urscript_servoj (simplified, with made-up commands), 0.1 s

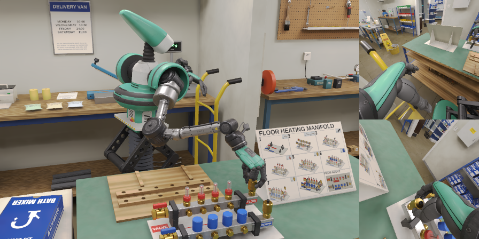R joints -46 31 86 94 48 -72 12, 41 -777 135, 0 0 -100, 32 -95 0, 24, tips 15 27 124, 24 65 125, 7 66 125, -10 40 59, -21 40 53. L joints 45 45 -33 129 89 -76 27, 336 22 263, -39 -37 -84, -66 75 -3, 96, tips 15 12 123, 21 -106 124, 4 -106 125, -13 -107 122, -28 -104 102. Torso joints 296. Base. Camera -765 -1533 724, 51 80 -31, 84 -54 1
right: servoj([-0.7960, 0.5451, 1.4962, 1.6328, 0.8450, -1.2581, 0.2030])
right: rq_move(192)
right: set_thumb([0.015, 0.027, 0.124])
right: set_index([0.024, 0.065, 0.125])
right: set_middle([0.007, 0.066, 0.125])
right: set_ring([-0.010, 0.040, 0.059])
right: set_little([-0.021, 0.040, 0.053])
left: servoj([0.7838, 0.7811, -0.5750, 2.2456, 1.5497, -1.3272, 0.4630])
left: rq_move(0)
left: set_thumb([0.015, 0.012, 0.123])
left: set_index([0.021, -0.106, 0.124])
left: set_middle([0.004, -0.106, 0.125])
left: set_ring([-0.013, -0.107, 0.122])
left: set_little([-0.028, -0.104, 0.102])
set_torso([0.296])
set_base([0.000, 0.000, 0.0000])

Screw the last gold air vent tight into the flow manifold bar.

right: servoj([-0.7361, 0.5925, 1.4103, 1.6851, 0.5094, -1.4474, 0.7629])
right: rq_move(231)
right: set_thumb([0.018, 0.057, 0.112])
right: set_index([0.022, 0.050, 0.120])
right: set_middle([0.006, 0.049, 0.118])
right: set_ring([-0.010, 0.041, 0.057])
right: set_little([-0.021, 0.041, 0.051])
left: servoj([0.7850, 0.7798, -0.5761, 2.2449, 1.5488, -1.3273, 0.4640])
set_base([0.000, 0.000, -0.0001])
